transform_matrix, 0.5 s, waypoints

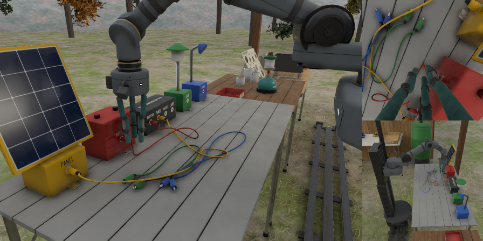R 661 106 865, 0 0 -100, 40 92 0, 27. Base. Camera 217 681 1195, 42 -83 -36, -89 -45 0
matrix: -0.919 0.395 0.004 0.661 0.395 0.919 0.002 0.106 -0.003 0.004 -1.000 0.865; gripper: 0.027
base: 0.000 0.000 0.000

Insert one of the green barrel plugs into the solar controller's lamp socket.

matrix: -0.983 -0.182 -0.006 0.627 -0.182 0.983 -0.001 0.166 0.007 0.000 -1.000 0.869; gripper: 0.040
